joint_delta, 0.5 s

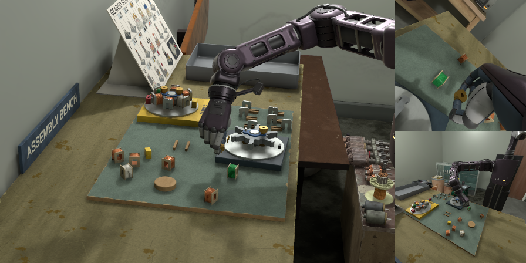R joints 83 56 -100 92 120 -53 -66, 475 -177 55, 1 0 -100, 5 100 0, 7, tips 15 25 90, 15 52 92, 5 37 54, -9 34 49, -18 33 44. Torso joints 676. Base. Camera 245 1136 734, 19 -88 -43, -97 -22 3

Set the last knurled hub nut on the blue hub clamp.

R551639485516556393387493t500505498i501494497m500501499r500501499l500501499 T496 B500500500
